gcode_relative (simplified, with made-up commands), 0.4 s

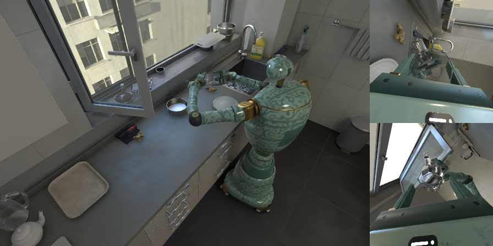R 542 152 235, -3 97 26, -62 19 -76, 87. L 551 237 259, 59 -77 -25, 6 -26 96, 78. Base. Camera -602 994 1137, 63 -31 -71, -47 -88 -3

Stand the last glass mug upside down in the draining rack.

T1 G91 G1 X-0.6 Y28.4 Z5.5 A0.4 B-0.6 C-0.2 S86.8
T2 G91 G1 X0.0 Y0.0 Z0.0 A0.0 B0.0 C0.0 S68.0
